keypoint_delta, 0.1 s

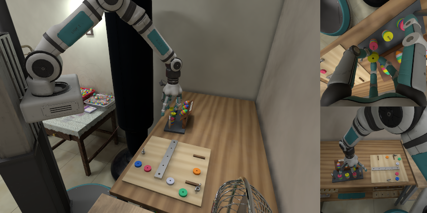R 71 482 914, 0 100 0, 97 0 -25, 26, tips 0 -20 146, 97 -32 141, 12 17 146, -13 18 146, -96 -31 141. Camera 612, 0 46 89, 100 -1 0

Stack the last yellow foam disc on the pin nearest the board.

R499513502505500499496500501t500500499i507498495m500499500r500501500l492497495
